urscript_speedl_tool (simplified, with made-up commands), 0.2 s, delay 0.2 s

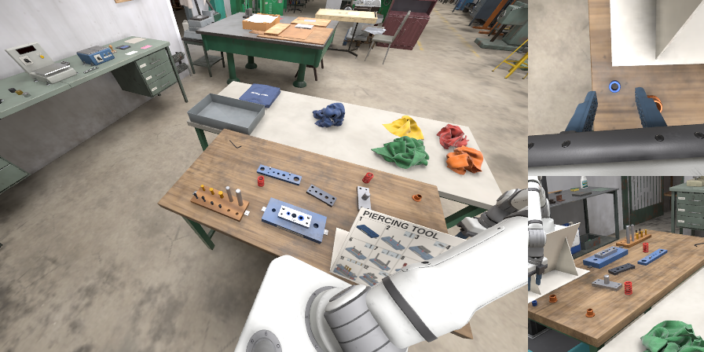R 724 667 195, -10 96 -26, -95 -1 32, 48. Base. Camera 766, 0 79 62, 100 0 0

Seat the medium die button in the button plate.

speedl(in_tool([-0.015, 0.000, 0.056, -0.01, -0.03, 0.07]), a=5)
rq_move(143)
set_base([0.000, 0.000, 0.00])
